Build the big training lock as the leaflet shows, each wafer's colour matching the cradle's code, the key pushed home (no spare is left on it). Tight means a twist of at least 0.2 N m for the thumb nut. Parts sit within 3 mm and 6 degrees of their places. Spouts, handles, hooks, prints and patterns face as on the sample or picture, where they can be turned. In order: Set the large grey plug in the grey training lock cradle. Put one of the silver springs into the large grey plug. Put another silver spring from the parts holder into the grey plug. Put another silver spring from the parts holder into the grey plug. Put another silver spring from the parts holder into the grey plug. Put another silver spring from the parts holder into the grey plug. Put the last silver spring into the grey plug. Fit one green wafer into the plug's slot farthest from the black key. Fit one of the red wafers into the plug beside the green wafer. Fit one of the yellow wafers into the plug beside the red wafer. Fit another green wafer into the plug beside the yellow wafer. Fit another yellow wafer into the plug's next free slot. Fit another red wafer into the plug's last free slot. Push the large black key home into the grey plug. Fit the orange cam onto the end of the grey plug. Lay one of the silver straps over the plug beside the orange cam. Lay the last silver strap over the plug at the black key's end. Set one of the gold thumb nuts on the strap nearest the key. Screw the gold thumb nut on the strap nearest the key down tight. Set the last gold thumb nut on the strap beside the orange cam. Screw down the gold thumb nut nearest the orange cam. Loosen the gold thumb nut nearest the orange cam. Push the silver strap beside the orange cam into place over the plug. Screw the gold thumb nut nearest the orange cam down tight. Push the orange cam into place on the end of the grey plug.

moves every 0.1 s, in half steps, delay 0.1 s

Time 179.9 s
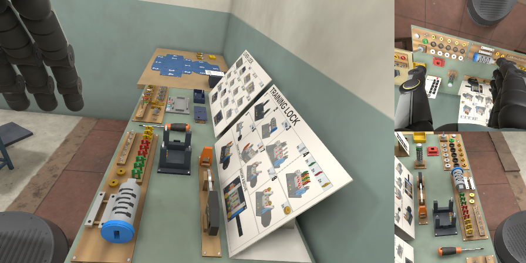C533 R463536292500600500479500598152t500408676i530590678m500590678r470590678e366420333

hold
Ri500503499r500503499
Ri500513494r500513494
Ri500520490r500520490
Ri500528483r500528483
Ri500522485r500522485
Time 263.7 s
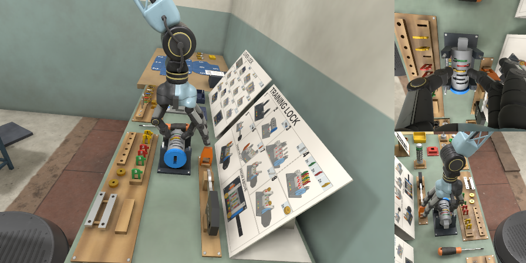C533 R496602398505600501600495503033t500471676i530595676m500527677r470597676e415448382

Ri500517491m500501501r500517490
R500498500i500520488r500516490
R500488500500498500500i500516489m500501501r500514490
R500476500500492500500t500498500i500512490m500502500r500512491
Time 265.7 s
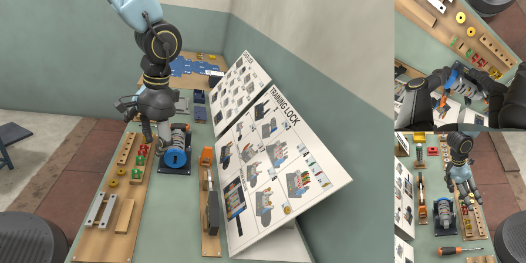C533 R480600377497600503429496570039t500468676i530625657m500530678r470625657e413445337

R470524461500414500500
R470522461500416500500
R475520466500426500500
R481518474500440500500
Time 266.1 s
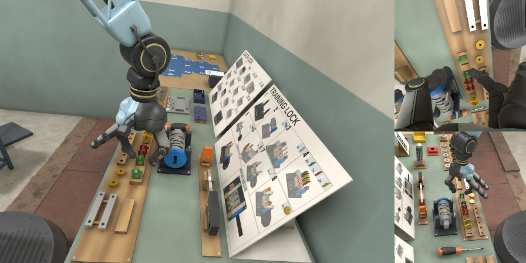C533 R474605368497600501401496515039t500468676i530625657m500530678r470625657e413448326

R487518484500464500500
R494518492500484500500
R497512499
hold
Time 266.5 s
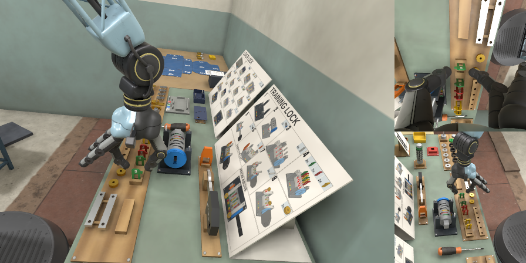C533 R472608366497600500400497497039t500468676i530625657m500530678r470625657e414450323

hold
hold
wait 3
R500510500
R499520498
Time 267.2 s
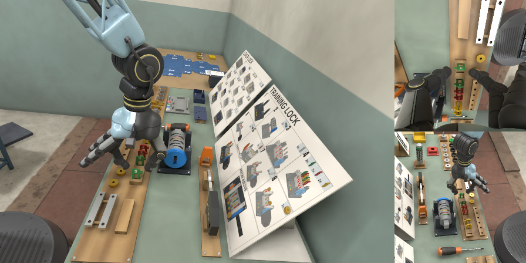C533 R472609366496600500400496497039t500468676i530625657m500530678r470625657e414450323

R499522498
R500518500500498500500t500502500m500498500
R501512502t500505500m500495500
R501506502500500500500m500495500
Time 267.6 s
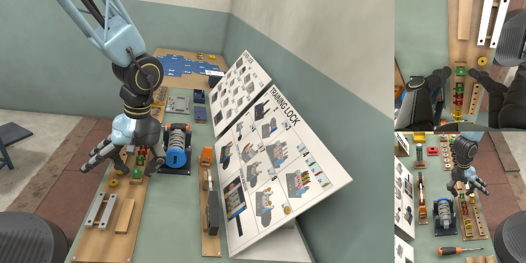C533 R472613366496600500400496496036t500469676i530625657m500528678r470625657e417453323

Rt500505500m500495500
Rt500505500m500495500
Rt500505500m500495500
Rt500502500m500496499
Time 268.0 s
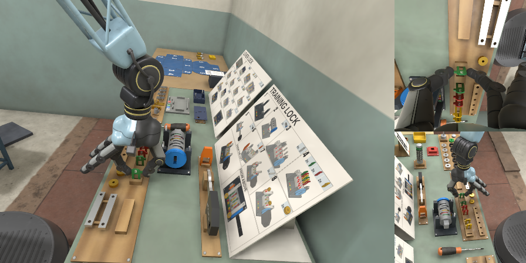C533 R472613366496600500400496497027t500474676i530625657m500524679r470625657e417453323

Rt500505498i500497503m500490496r500496504
Rt500509496i500493506m500484493r500493506
R500496500i500492507r500493506
R500482500t500510496i500492506m500485494r500492506
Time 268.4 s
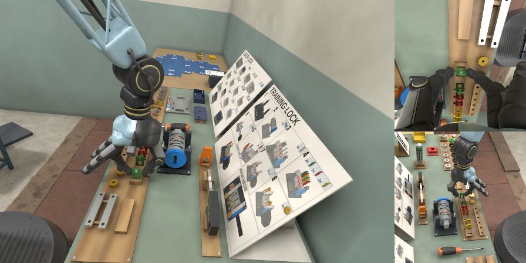C533 R472613366496600500400496497024t500474675i530619662m500522677r470619662e417453323

R500466500i500492506m500485495r500492506
R498460501498500501500i500492506r500492506
R498462501t500510497i500492505r500492505
R505448504493500499500i500493505r500492505
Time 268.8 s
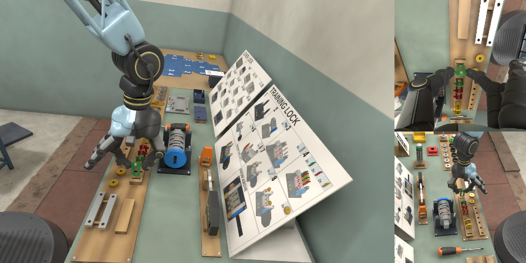C533 R472604366496600499400496497024t500475675i530608670m500522677r470608670e412448323

R508432511490500498500
R523436535488500499500i500496502r500493504
R543454554488500502500i500501499
R557466574487498500500
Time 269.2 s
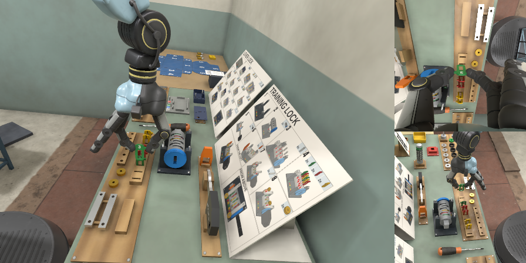C533 R477592373496600491400496497024t500475675i530604672m500522677r470602674e410444332

R562468582486498499500i500498501r500497501
R563468584486500499500
R562472582487500500500r500497501
R555478573488500499500i500497502r500496502
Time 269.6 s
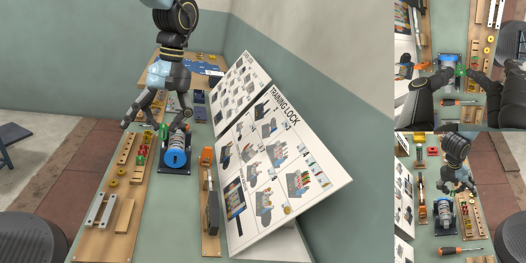C533 R491586390496598481400495497024t500475675i530603673m500522677r470598675e419449346

R542490557489500497500
R525518534489498497500
R514542518490498498500i500500499
R506546506
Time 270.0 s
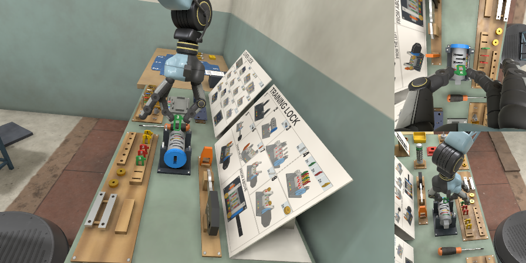C533 R497589399497596473400496496024t500475675i530601674m500522677r470595677e426456356

R501534502497500499500i500500499
R497518499i500496502
Ri500494503
hold
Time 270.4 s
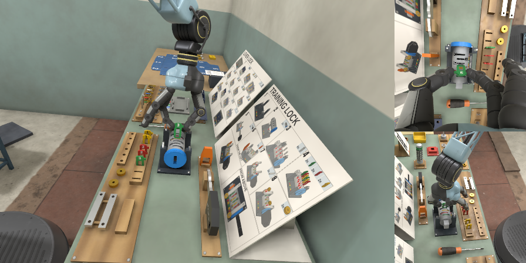C533 R497594399497596472400496496024t500475675i530598675m500522677r470595677e428459358

hold
hold
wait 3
R501504497
R501508497500502500500
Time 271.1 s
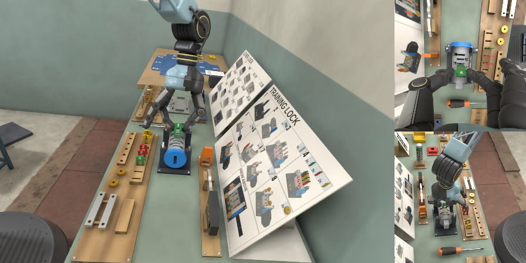C533 R497594399497596472400496496024t500475675i530595676m500522677r470595677e428459358

R501508497
R500506500
R500504500
R499504498
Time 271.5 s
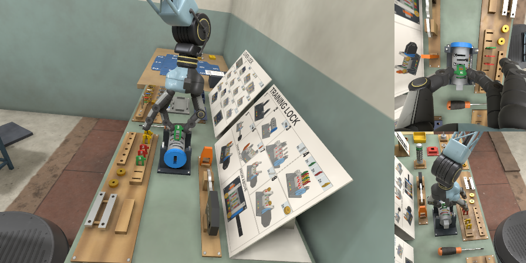C533 R497595399497596472400496497024t500475675i530595676m500522677r470595677e429459358

hold
hold
hold
R501500493513500502500
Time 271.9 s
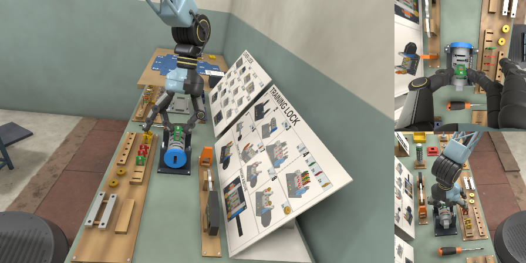C533 R497595398497596472400496497024t500475675i530595676m500522677r470595677e429459358

R500500487526500502500
R500500479530500500500
R500502484528500501500t500508498m500488497
R501506488525500500500t500503499m500496499
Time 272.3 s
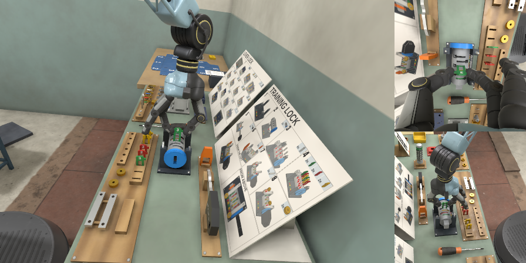C533 R497596396496599490400496496024t500475675i530595676m500522678r470595677e427458344

R502512487519500501500t500499500m500500499
R501522493510500502500m500500499
R500528500504500500500t500499500m500500499
R498524501t500499500m500501500
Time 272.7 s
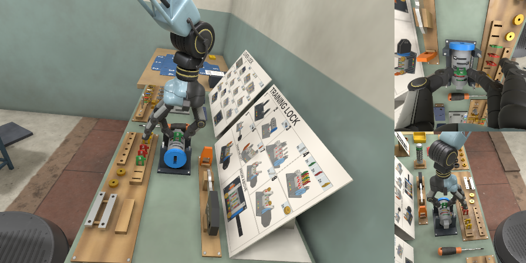C533 R498600395496600499400496496028t500473675i530595676m500524677r470595677e428461338

R500512500t500497500m500502500
R500506500t500497500m500502500
Ri500502499m500502500r500502499
Ri500515492m500502500r500516491
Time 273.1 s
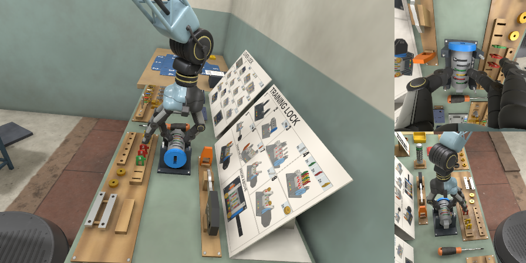C533 R497602395496600500400496496033t500470675i530596676m500526677r470596676e429462338

Ri500519489r500517491
R500498500i500518489m500502500r500516490
R498488501i500515489r500515489
R493478504t500497501i500511491m500503501r500512490
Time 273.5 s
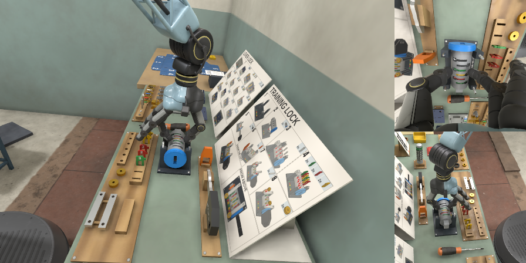C533 R497601395496600500400496496035t500470675i530617664m500528677r470614665e428461338

R475476518r500510492
R455478535t500498500i500504496
R436476550t500499500m500501500
R424472557
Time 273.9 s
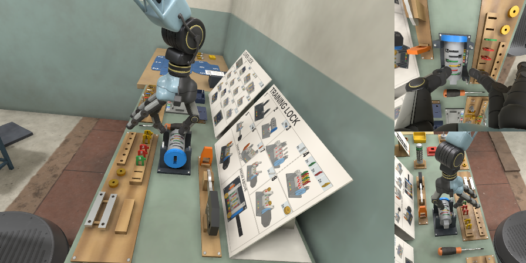C533 R488596402496600500400496496039t500468676i530624657m500530678r470624657e424455341

R422474558
R427482555i500501500e474470523
R441504543
R460528528
